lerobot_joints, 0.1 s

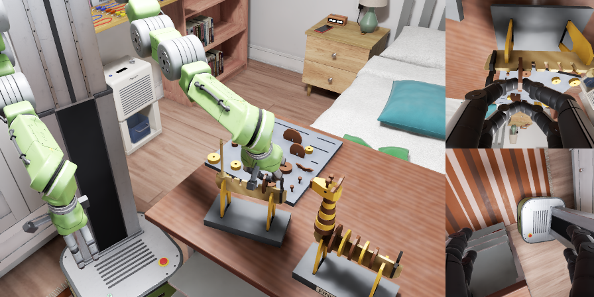R joints 3 -37 96 29 136 127 -48, 392 -193 91, -23 0 -97, -97 1 23, 126, tips 18 -74 147, 18 74 147, -18 74 147, -18 -74 147. L joints -8 43 36 13 27 -140 86, 609 253 198, -24 44 -86, -88 -48 0, 0, tips 18 7 146, 18 -7 146, -18 -4 145, -18 6 145. Torso joints 797. Base. Camera 1124 -289 855, -62 48 -62, 63 77 -3
{"right_j1.pos": 3.2, "right_j2.pos": -36.5, "right_j3.pos": 95.9, "right_j4.pos": 29.1, "right_j5.pos": 135.5, "right_j6.pos": 127.0, "right_j7.pos": -48.0, "right_grip.pos": 100, "right_thumb_x.pos": 18.4, "right_thumb_y.pos": -73.9, "right_thumb_z.pos": 146.6, "right_index_x.pos": 18.4, "right_index_y.pos": 73.7, "right_index_z.pos": 146.7, "right_middle_x.pos": -18.4, "right_middle_y.pos": 73.7, "right_middle_z.pos": 146.7, "right_ring_x.pos": -18.4, "right_ring_y.pos": -73.7, "right_ring_z.pos": 146.6, "left_j1.pos": -8.0, "left_j2.pos": 43.1, "left_j3.pos": 36.0, "left_j4.pos": 12.5, "left_j5.pos": 27.4, "left_j6.pos": -140.1, "left_j7.pos": 85.9, "left_grip.pos": 0, "left_thumb_x.pos": 18.3, "left_thumb_y.pos": 7.5, "left_thumb_z.pos": 145.8, "left_index_x.pos": 18.4, "left_index_y.pos": -7.5, "left_index_z.pos": 145.9, "left_middle_x.pos": -18.4, "left_middle_y.pos": -3.6, "left_middle_z.pos": 145.4, "left_ring_x.pos": -18.4, "left_ring_y.pos": 6.0, "left_ring_z.pos": 145.3, "t1.pos": 797.1, "forward.pos": 0.0, "left.pos": 0.0, "turn_left.pos": 0.0}

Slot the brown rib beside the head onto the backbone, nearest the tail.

{"right_j1.pos": 3.2, "right_j2.pos": -36.3, "right_j3.pos": 95.8, "right_j4.pos": 28.7, "right_j5.pos": 135.8, "right_j6.pos": 126.5, "right_j7.pos": -47.7, "right_grip.pos": 100, "right_thumb_x.pos": 18.4, "right_thumb_y.pos": -73.8, "right_thumb_z.pos": 146.7, "right_index_x.pos": 18.4, "right_index_y.pos": 73.6, "right_index_z.pos": 146.7, "right_middle_x.pos": -18.4, "right_middle_y.pos": 73.6, "right_middle_z.pos": 146.7, "right_ring_x.pos": -18.4, "right_ring_y.pos": -73.2, "right_ring_z.pos": 147.2, "left_j1.pos": -8.0, "left_j2.pos": 43.3, "left_j3.pos": 34.0, "left_j4.pos": 13.3, "left_j5.pos": 26.4, "left_j6.pos": -138.5, "left_j7.pos": 85.2, "left_grip.pos": 0, "left_thumb_x.pos": 18.4, "left_thumb_y.pos": -15.1, "left_thumb_z.pos": 132.4, "left_index_x.pos": 18.4, "left_index_y.pos": 26.3, "left_index_z.pos": 124.3, "left_middle_x.pos": -18.4, "left_middle_y.pos": 26.9, "left_middle_z.pos": 124.2, "left_ring_x.pos": -18.4, "left_ring_y.pos": -24.8, "left_ring_z.pos": 125.0, "t1.pos": 798.8, "forward.pos": 0.0, "left.pos": 0.0, "turn_left.pos": 0.0}
